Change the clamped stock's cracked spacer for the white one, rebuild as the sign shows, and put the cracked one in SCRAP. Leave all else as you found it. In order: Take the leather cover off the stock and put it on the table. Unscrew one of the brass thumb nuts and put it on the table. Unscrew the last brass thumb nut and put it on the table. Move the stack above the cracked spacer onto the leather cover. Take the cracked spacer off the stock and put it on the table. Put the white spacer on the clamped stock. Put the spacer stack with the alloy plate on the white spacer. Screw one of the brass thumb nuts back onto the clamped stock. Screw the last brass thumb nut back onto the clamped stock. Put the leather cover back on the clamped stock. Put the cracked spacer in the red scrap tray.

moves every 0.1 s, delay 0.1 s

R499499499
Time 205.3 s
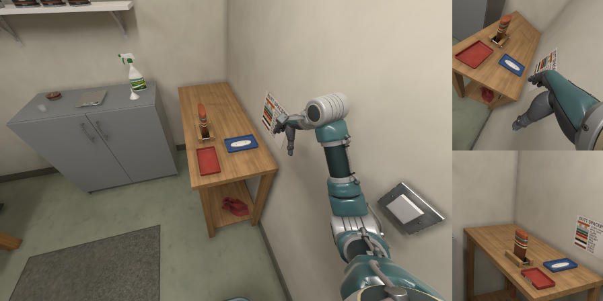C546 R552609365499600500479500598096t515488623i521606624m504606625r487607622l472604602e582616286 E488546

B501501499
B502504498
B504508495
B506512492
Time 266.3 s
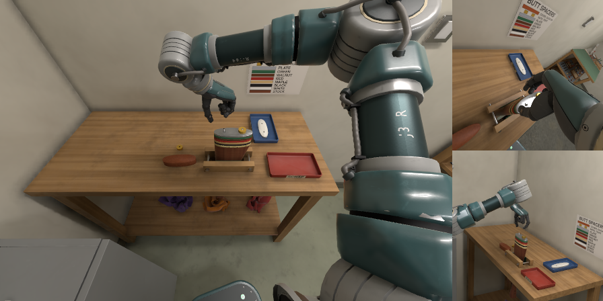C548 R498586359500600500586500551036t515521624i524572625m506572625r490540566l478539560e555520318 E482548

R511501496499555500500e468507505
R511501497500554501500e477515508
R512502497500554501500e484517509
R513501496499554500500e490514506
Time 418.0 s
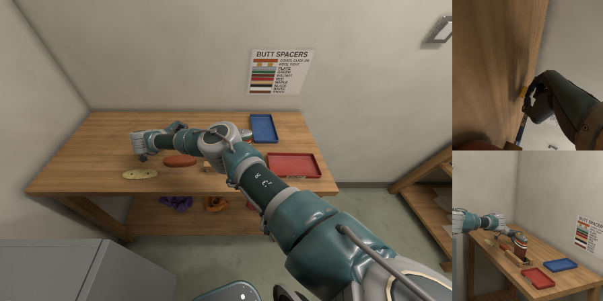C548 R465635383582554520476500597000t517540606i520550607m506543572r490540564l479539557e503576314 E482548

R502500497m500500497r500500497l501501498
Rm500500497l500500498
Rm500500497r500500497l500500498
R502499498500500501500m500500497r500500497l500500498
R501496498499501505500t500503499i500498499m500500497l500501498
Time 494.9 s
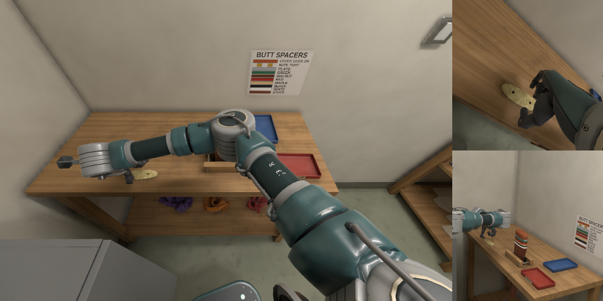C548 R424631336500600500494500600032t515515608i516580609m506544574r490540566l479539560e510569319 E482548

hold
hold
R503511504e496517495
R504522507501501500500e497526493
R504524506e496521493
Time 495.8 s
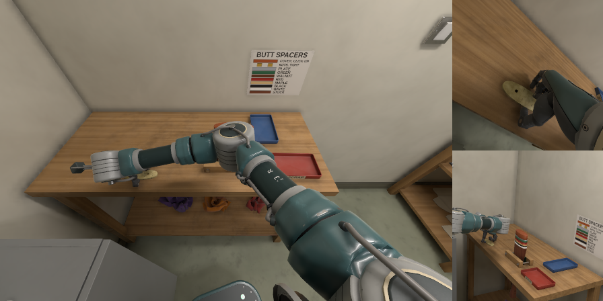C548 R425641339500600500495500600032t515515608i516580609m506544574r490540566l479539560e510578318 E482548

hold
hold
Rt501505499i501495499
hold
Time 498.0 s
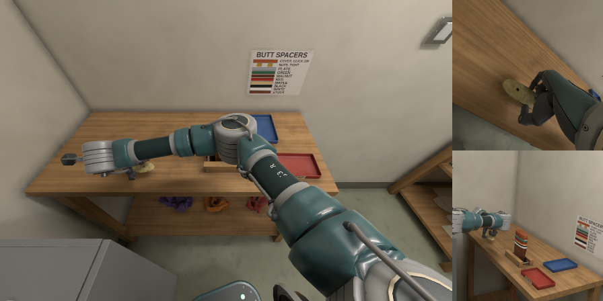C548 R425631339500600500495500600023t516520607i517572607m507544563r490541557l478541552e511572319 E482548

hold
R501493499
R502479499r499501499
R502463499500501500500
R502451499500503500500e492480499
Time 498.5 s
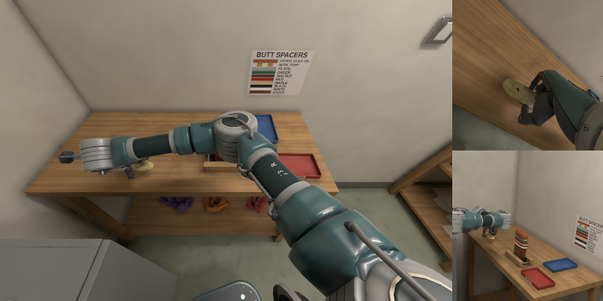C548 R425625339500600500495500600023t516520607i517572607m507545563r490542556l478542551e511568320 E482548

R503445499500505500500e490477498
R505444498500506500500
R511445499500506500500
R519448500500506500500e505450499
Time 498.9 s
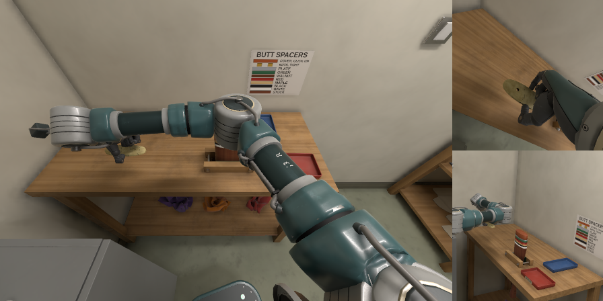C548 R425605339500600500502500600023t516520607i517572607m507545563r490543556l478542550e510559320 E482548

R531456501500506500500e516453502
R543464502500506500500e529467505
R552479503499506500500e537477506
R556490504499506500500e542476504
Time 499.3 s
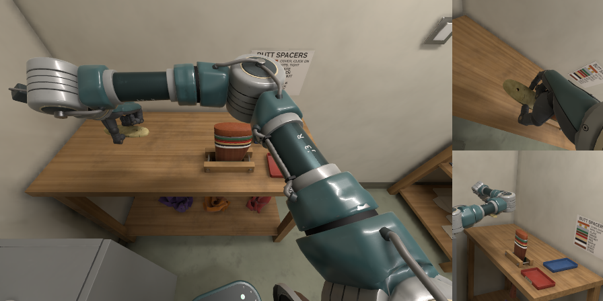C548 R437586340500600501510499599023t516520607i517573607m507545563r490543556l478542550e520542322 E482548

R557497503499506500500e543485503
R558500503500506500500e543489501
R558502504500506500500e544489498
R558501504500506500500e544494496
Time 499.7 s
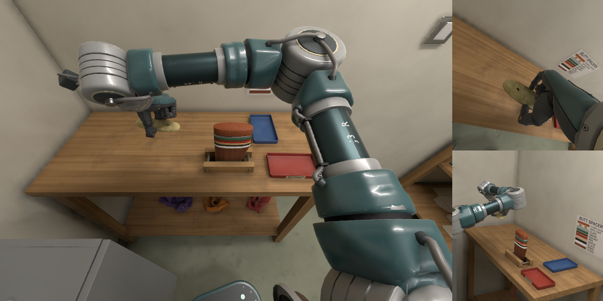C548 R460583341499600501519500598023t516520607i517572607m507545563r490543556l478542550e541533324 E482548

R558500503499507499500
R558500503499507499500
R558500504500506500500
R558501504500506500500
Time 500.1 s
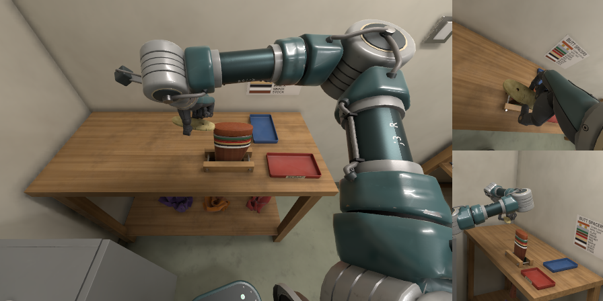C548 R487583343499600500530500595023t516520607i517572607m507545563r490543556l478542550e569532319 E482548

R558501504500506499500
R558500503500506499500
R558500503500506500500
R558500503500506500500e539511476
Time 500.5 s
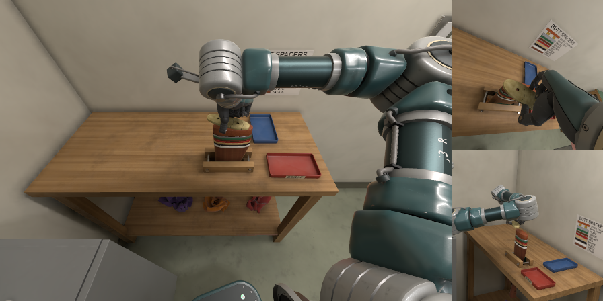C548 R508583345499600500537500593023t516520607i517572607m507545563r490543556l478542550e585536313 E482548

R558500504501507499500e537510474
R558500504501507499500e535512472
R558501504500506500500
R558501504500506500500
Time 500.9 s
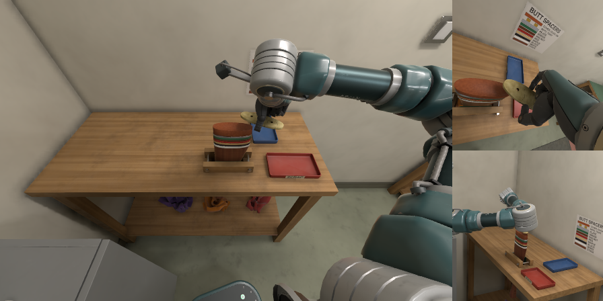C548 R533583347499600501546500589023t516520607i517572607m507545563r490543556l478542550e603541300 E482548

R557505503500506499500
R555512503500507499500
R549525503500507500500
R541537503500506500500
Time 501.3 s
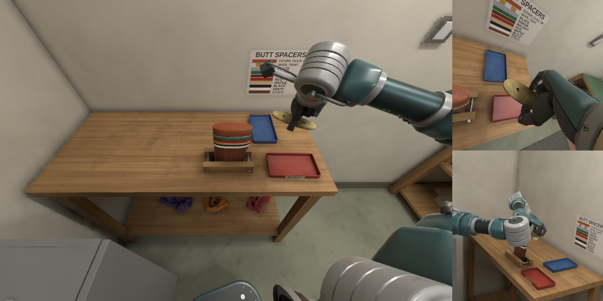C548 R556585348499600500554501584023t516520607i517572607m507545563r490543556l478542550e616550284 E482548

R529547502500506500500
R517553501501506500500
R508557500501506500500
R503557499500504500500
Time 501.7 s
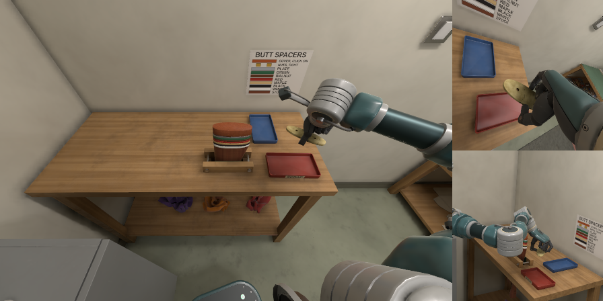C548 R569604350499600500561501579023t516520607i517573607m507545563r490543556l478542550e621557276 E482548

R501552499500503500500
R501543500
R501529499
R501513499
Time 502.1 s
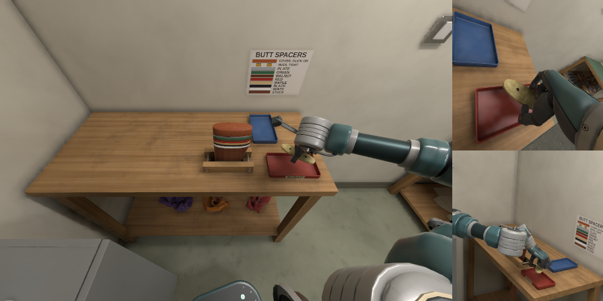C548 R569627349499600500565500576023t516520607i517572607m507545563r490543556l478542550e619559279 E482548

R501503499
hold
hold
R500512498500501501500
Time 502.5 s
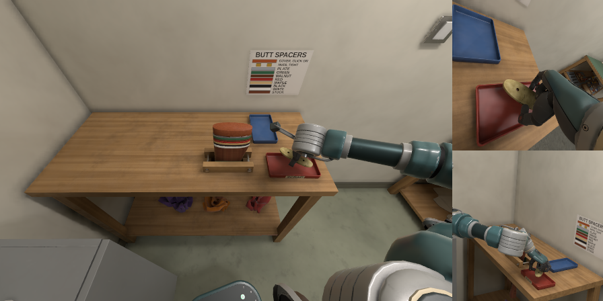C548 R569629349499600501565500576023t516520607i517572607m507545563r490543556l478542550e619559280 E482548

R498523496500502501500
R499523496
R500517498
R501514499
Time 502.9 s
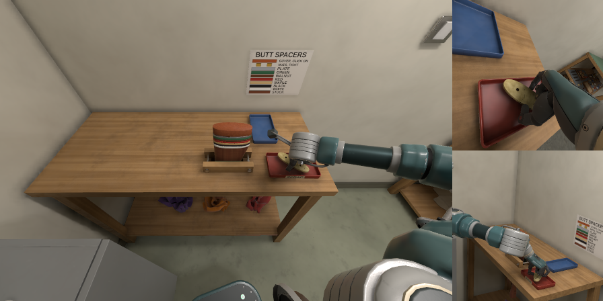C548 R569636348499600501566500575023t516520607i517572607m507545563r490543556l478542550e618559282 E482548

R501513499e493499513
R501508499
R501503500
hold
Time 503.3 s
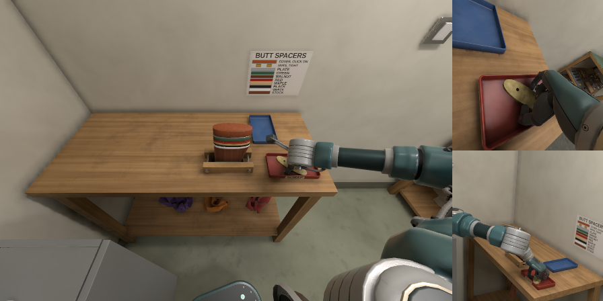C548 R569641348499600501566500575023t516520607i517572607m507545563r490543556l478542550e617560284 E482548

hold
Rt500505499i501495499
Rt500502500i500498500
Rt500499500i500501500
Rt500498500
Rt499498500i500502500
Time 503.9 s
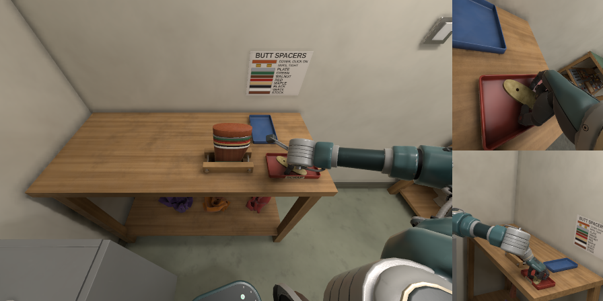C548 R568641349499600501566500575025t516519607i516574608m507545563r490543556l478542550e617560284 E482548

Rt499497500i500502500
Rt499497500i500503500
Rt500498500m500500501r500500501l500500501
R502500499
R502495499
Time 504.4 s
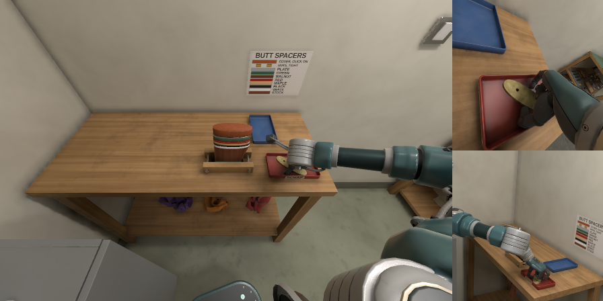C548 R569641349499600501566500575030t516516607i517577608m507545563r490543557l478542551e617560284 E482548

R501487499m500499503r500500502l500500501
R501476499m500499506l501497503
R501467498t500497502i499503502m500500506r501497504l501499503
R500462489t499493510i498509511m500500506r500497504l501498505
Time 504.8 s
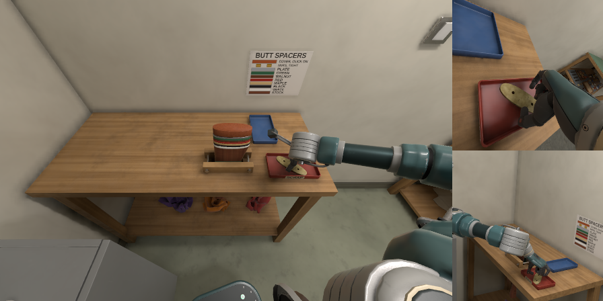C548 R568631348499600501566500575031t516515607i516578608m507544569r490542559l478540554e619559280 E482548

R497462479500501500500t500490515i499512517m500500505r500499503l501499504
R494465468t499488514i500513514r500500502l501499504
R493470462t503491508m500500502r500500502l500500502
R494477464t500494503i500503501r500500502l500500502
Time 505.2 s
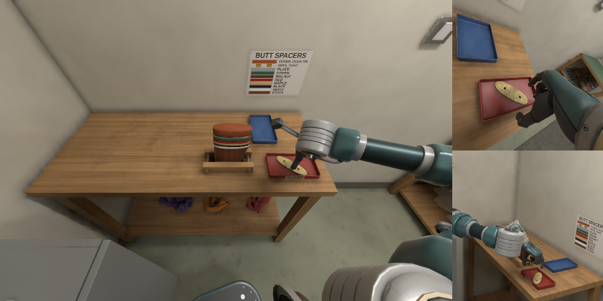C548 R566616336499600501567500574052t515502624i515594626m507544573r490540563l479539558e622558273 E482548

R495484473t501498501r500500502
R498492485t499499500r500500502
R500498495t499500500
hold
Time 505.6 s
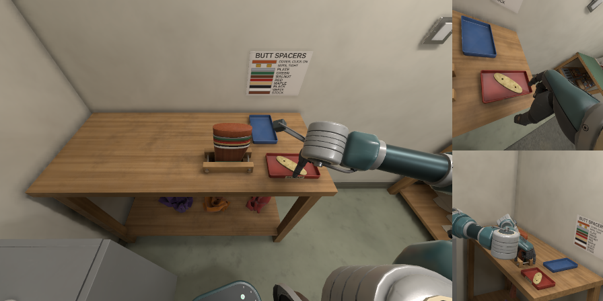C548 R564611329499600501567500574054t516500625i515594625m507544574r490540565l478539559e623558270 E482548

hold
hold
hold
hold
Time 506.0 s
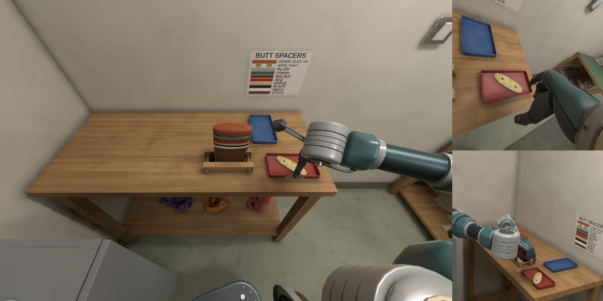C548 R564611329499600501567500574054t515500625i515594625m507544574r490540566l479539559e623558270 E482548

hold
hold
hold
hold
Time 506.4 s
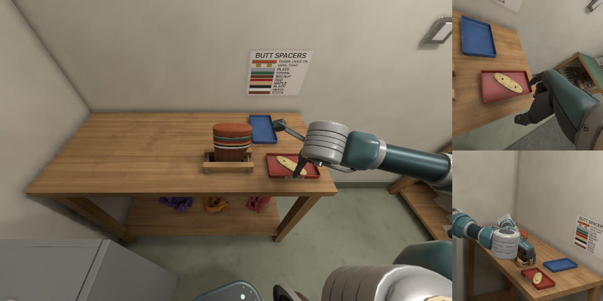C548 R564611329499600501567500574054t515500625i515594625m507544574r490540566l479539559e623558270 E482548

done
